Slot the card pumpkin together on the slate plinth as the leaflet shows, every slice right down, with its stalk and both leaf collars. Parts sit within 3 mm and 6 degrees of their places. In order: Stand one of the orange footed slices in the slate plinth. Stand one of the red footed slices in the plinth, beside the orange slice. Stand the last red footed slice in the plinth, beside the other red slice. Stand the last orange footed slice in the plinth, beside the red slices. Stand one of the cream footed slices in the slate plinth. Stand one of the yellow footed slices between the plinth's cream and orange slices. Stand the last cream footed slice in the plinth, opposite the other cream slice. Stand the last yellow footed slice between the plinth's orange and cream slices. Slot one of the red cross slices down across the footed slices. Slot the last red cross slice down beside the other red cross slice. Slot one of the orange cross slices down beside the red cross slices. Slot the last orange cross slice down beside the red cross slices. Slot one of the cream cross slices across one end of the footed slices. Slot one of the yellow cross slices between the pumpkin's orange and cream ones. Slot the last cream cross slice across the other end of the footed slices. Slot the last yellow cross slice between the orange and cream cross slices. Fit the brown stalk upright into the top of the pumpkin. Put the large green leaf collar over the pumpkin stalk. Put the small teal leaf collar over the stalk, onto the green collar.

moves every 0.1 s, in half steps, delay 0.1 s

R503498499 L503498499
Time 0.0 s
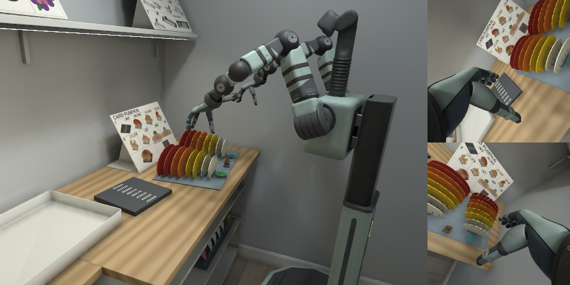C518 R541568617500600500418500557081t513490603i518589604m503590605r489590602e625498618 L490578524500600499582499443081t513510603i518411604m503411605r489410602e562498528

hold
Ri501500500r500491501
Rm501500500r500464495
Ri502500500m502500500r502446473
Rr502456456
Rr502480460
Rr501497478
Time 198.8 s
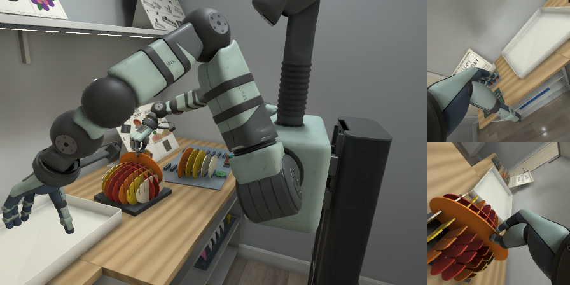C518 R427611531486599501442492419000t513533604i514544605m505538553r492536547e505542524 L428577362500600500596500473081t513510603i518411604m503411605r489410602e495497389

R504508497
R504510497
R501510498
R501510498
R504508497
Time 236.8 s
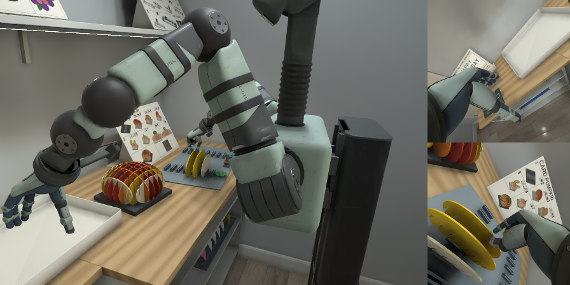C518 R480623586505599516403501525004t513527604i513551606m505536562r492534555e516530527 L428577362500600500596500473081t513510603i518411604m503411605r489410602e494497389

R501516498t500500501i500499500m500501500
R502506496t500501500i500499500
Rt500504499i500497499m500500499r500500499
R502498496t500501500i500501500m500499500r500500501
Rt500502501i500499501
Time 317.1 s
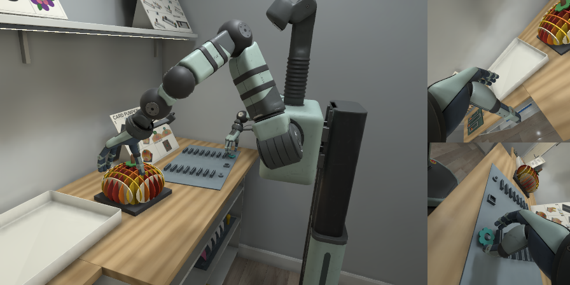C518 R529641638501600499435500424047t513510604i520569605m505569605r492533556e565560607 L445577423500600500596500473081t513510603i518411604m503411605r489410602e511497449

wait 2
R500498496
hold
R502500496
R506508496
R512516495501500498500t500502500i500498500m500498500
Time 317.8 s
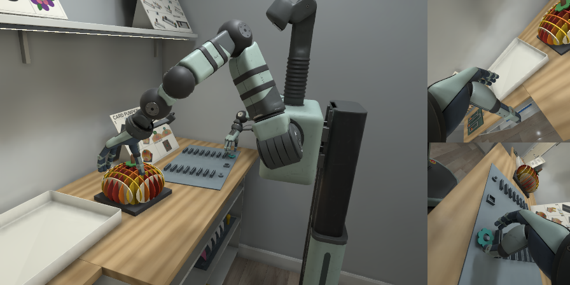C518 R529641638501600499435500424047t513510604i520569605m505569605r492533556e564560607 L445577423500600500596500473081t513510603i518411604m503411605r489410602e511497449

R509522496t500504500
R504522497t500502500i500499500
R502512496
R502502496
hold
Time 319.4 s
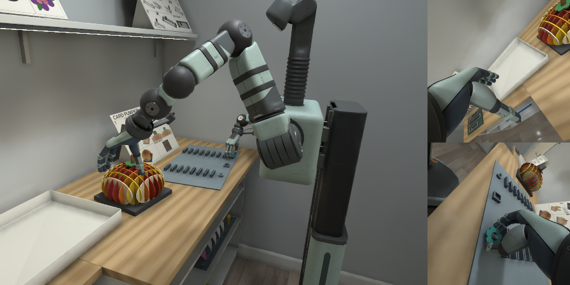C518 R530646638502600499435501424036t513514605i520562605m505563605r492533553e565562607 L445577423500600499596500473081t513510603i518411604m503411605r489410602e511497449

Rr500500498
hold
hold
R502494496r500501499
R502490496
R501482498
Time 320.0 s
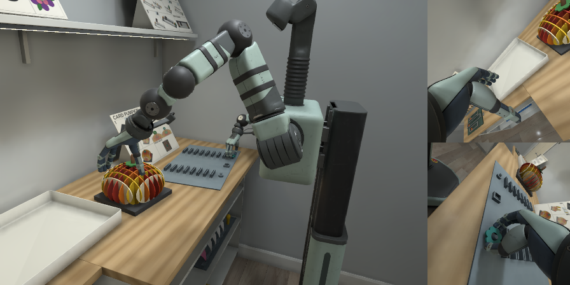C518 R530645638502600499435501424036t513514604i520562605m506563605r492534550e564562607 L445577423500600499596500473081t513510603i518411604m503411605r489410602e511497449

R502474496
R502462496
R502454496t501506500r500501499
R502454496
R502462496
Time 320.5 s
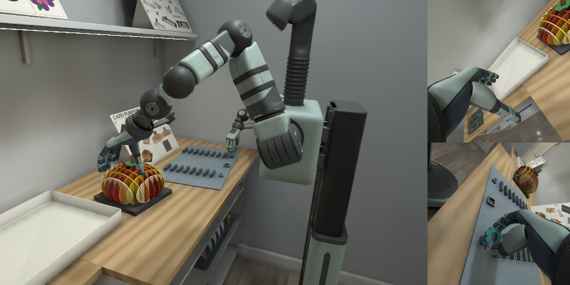C518 R530637638502600500435501424036t513514604i520562605m506563605r492535550e564557607 L445577423500600499596500473081t513510603i518411604m503411605r489410602e511497449

R502478496
R502490496
hold
hold
R474492494
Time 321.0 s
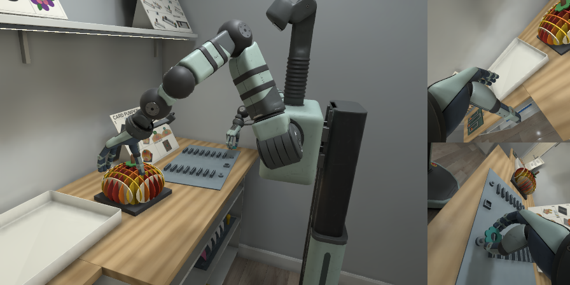C518 R530633638502600499435501424035t513514605i520562605m506563605r492535549e565554607 L445577423500600499596499473081t513510603i518411604m503411605r489410602e511497449

R446486491
R419480487500502500500
R406476482t500506499i500497500m500496500
R399472474502502501500t499505499i500496500m500496500
R404472468502502501500t499501500i500498500m500499501r500498506
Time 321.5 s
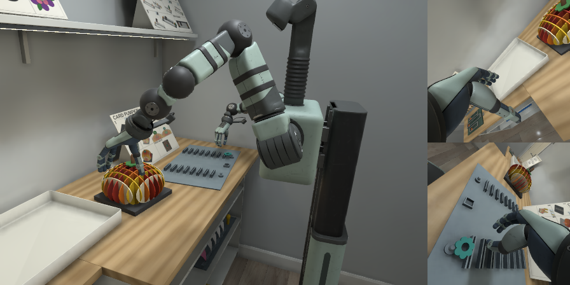C518 R512630635502600499434501425025t514521604i520559605m505559605r492535549e557553605 L444577423500600499596499473081t513510603i518411604m503411605r489410602e511497449

R439480474t499502501i500496500m500497501
R481490488500502500500i500496500m500496501
Rt500503500i500496500m500495500
Rt500505500i500495500m500494500
Rt500505500i500495500m500494500
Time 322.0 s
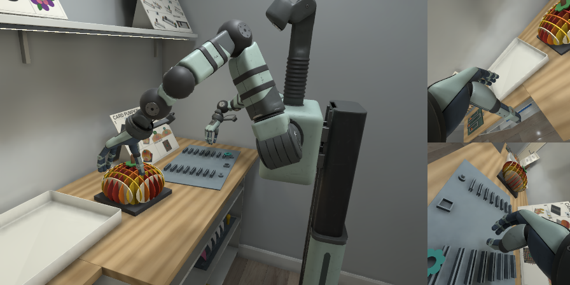C518 R501626632502600499433501426015t513525604i520553605m505552606r492533555e550550603 L445577423500600499596500473081t513510603i518411604m503411605r489410602e511497450

R500498496t500504500i500495500m500494500
Rt500505500i500495500m500494500
Rt500505500i500495500m500494500
Rt500505500i500495500m500495500
R504498500500506500500t500498500i500504500m500505499
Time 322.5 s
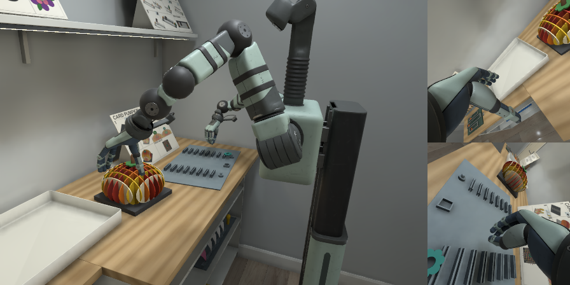C518 R501627631502600500433501426001t513531605i520546605m506544606r492533555e550550603 L444577423500600500596499473081t513510603i518411604m503411605r489410602e511497449

R504500509502522501500t500493500i500509500m500510499
R506500519502538501500t500489500i500513501m500514500
R509502527502552501500t500488500i500512500m500513500
R512502530501562503500t500488500i500511500m500512501
R512502530504564502500t500488500i500511499m500511500
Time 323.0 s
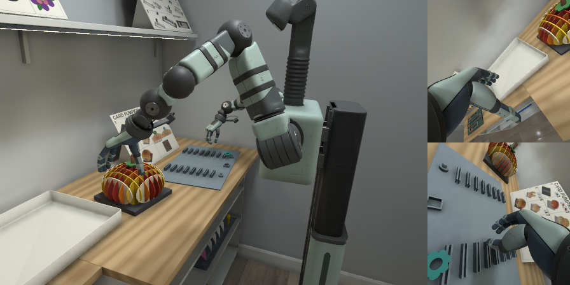C518 R503628638501600500411501455028t513519605i520560606m506560605r492533555e552544602 L445577423500600499596500473081t513510603i518411604m503411605r489410602e511497450

R511504528504564502500t500490500i500509500m500509500
R512504526502564501500t500494500i500506500
R513504522503564499500
R515502519503564499500
R515502514504564500500
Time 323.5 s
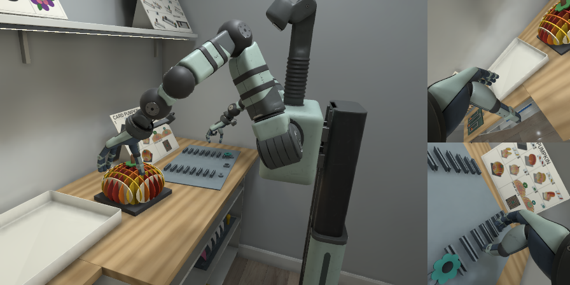C518 R506629645501600502401501512046t513510605i520569606m506569605r492533555e552533599 L444577423500600499596499473081t513510603i518411604m503411605r489410602e511497450

R517504511503564499500
R519504507503564499500
R519504503503564499500
R520502496504564497500
R521504493502564496500
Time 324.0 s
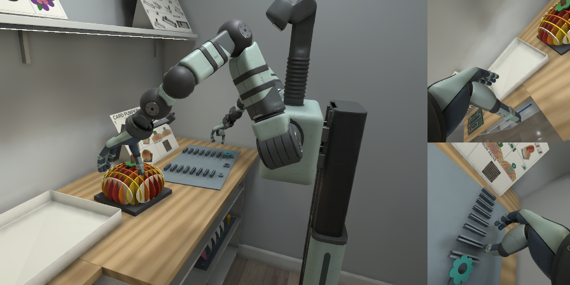C518 R511631647504600503425501566046t513510605i520569606m506569605r492533555e548526594 L445577423500600499596500473081t513510603i518411604m503411605r489410602e511497450

R521504488501564498500
R525504486501566498500
R527504482502566496500
R526506479502564496500e464502482
R527506478502564496500
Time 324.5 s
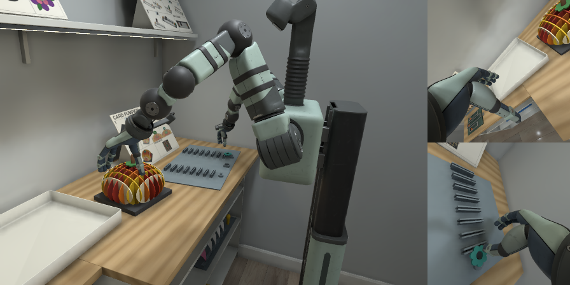C518 R517632643507600501475501597046t513510605i520569606m506569605r492533555e540523588 L444577423500600499596500473081t513510603i518411604m503411605r489410602e511497450

R530510475500566496500
R527516478499560497500
R521526481499546497500
R515528487501530498500
R508516493
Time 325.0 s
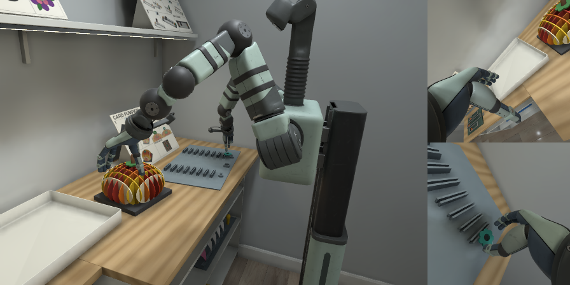C518 R523638638509600497521501598046t513510605i520569606m506569605r492533555e532529587 L444577423500600499596499473081t513510603i518411604m503411605r489410602e511497450

R504504497500504500500
hold
hold
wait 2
R500498500
R502498501
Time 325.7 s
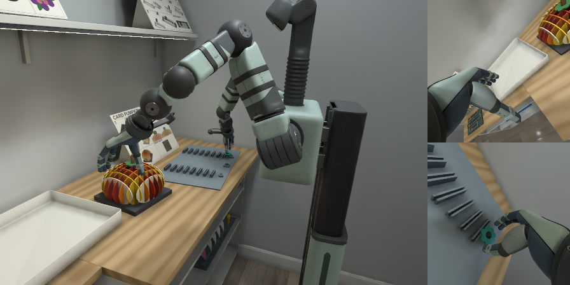C518 R523638638509600497522501597046t513510605i520569606m506569605r492533555e531529587 L445577423500600500596500473081t513510603i518411604m503411605r489410602e511497450

hold
hold
hold
R502508501501500503500
R503520504t500502500i500498500m500498500
R502526501
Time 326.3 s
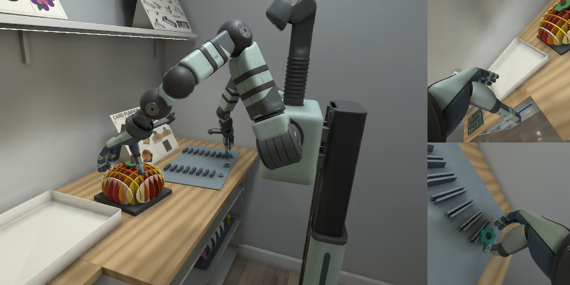C518 R523639639509600497522501597046t513510605i520569606m506569605r492533555e532530587 L445577423500600500596500473081t513510603i518411604m503411605r489410602e511497450

R500522500502498501500
R501512498
hold
Ri500501500
Rt500502500i500498500m500498500
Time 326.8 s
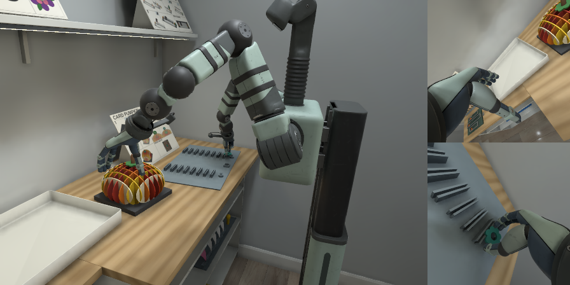C518 R523643639508600499522499598043t513512605i520567605m506567605r492533555e530534588 L445577423500600500596500473081t513510603i518411604m503411605r489410602e511497450

Rt500505500i500495500m500495500
Rm500495500
Rt500505500i500495500m500495500
Rt500499500i500495500m500500499
Ri500494500
hold
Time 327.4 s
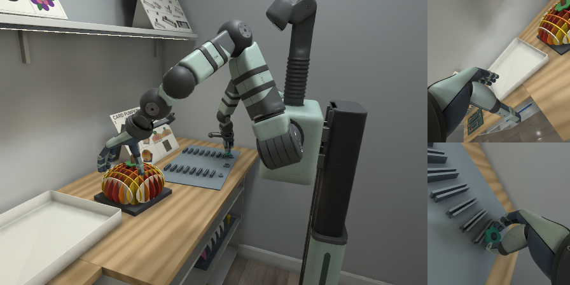C518 R523643640508600499522499598039t513514605i520565606m506564605r492533555e530534588 L445577423500600500596500473081t513510603i518411604m503411605r489410602e511497450

hold
Ri500493500m500501501
hold
hold
Ri499492499
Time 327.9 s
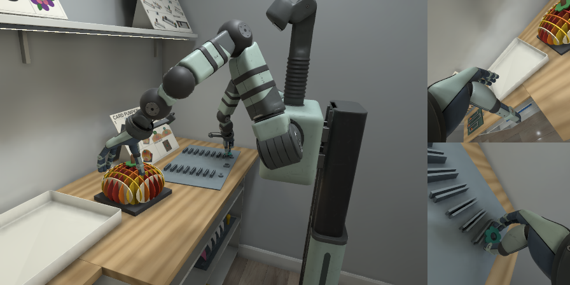C518 R523643640508600499522499598039t513513605i521563606m506566606r492533555e530534588 L445577423500600500596500473081t513510603i518411604m503411605r489410602e511497450

Ri499491499
hold
Rt500506499i499496499m500497499
Rt500511499i499495499m500495499r500501498
Rr500500497
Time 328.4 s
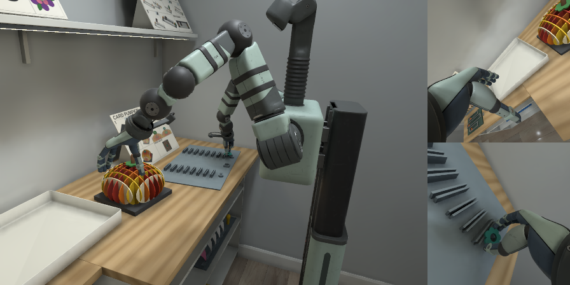C518 R523643640508600499522499598036t513513605i520560606m506564605r492533555e530534588 L445577423500600500596500473081t513510603i518411604m503411605r489410602e511497450

Ri500493498m500496499
Rt501509498r500500498
Rr500500498
Ri499493499r500500498
hold
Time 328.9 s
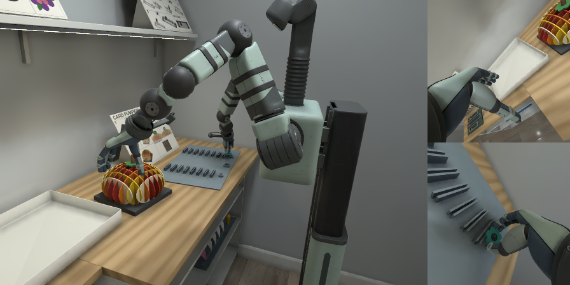C518 R523643640508600499522499598033t512515604i521560605m506563605r492534551e530534588 L445577423500600500596500473081t513510603i518411604m503411605r489410602e511497450

R502500496t501509499r500500498
R502496496t501507499i499494499r500500498
R502488496
R504478497t501506499r500501499
R504462497t500504499i499497499m499500500
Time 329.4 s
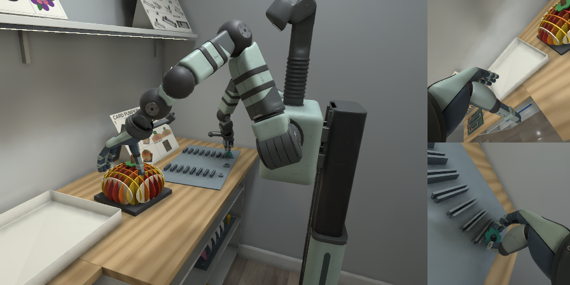C518 R523641639508600498522500598029t513518604i520558605m506561604r492534549e531532588 L444577423500600499596499473081t513510603i518411604m503411605r489410602e511497450

R502452496r500502500
R501454498
R501462498t501505500i500496500m500499500
R503478499
R501490498
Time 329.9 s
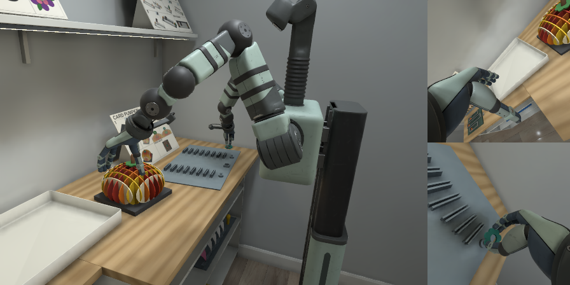C518 R523632639508600498522500598027t513519604i520556605m505561604r492536549e534525586 L445577423500600500596500473081t513510603i518411604m503411605r489410602e511497450

Rt500504500i500496500m500497500
Rt500499501i500500501m501500501r500498507
Rt499501501i500497501m501497501
Rt500503501i500495500m500496501
Rt500505500i500493499m500495500
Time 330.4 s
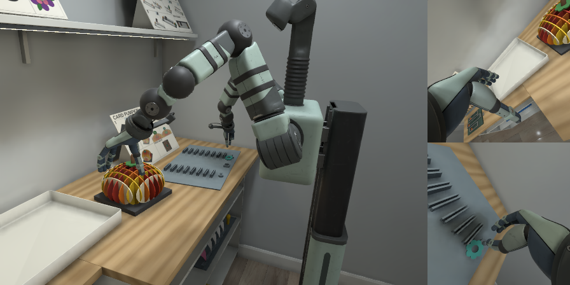C518 R523631639508600498522500598019t513523605i520551606m506558606r492534555e534524585 L444577423500600500596499473081t513510603i518411604m503411605r489410602e511497450

Rt500506500i500493500m500494500
Rt500506500i500494500m500494500
Rt500505500i500495500m500495500
Rt500506499m500494499
Rt500505499m500495500
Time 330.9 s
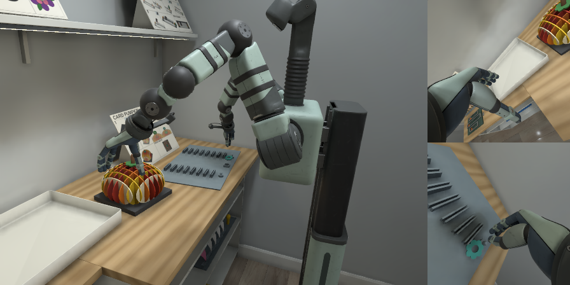C518 R523631639508600498522500598002t513531605i520543606m505549605r492534555e534524585 L444577423500600500596500473081t513510603i518411604m503411605r489410602e511497450

Rt499502501i500503501m500495499
Rt499489503i501516503m499491492
Rt500473502i499528502m499486476
Rt501467500i494538499m500491464
Rt501467497i494530497m501497469
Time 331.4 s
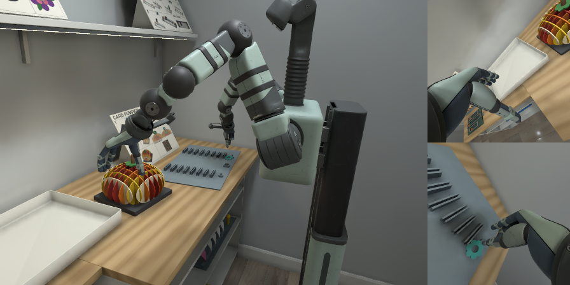C518 R523631639508600498522500598026t513512607i519567609m504533582r492534555e534524585 L445577423500600500596500473081t513510603i518411604m503411605r489410602e511497450

Rt500478496m501502483
Ri497511497
Rm500502497
Ri498503499
hold
hold
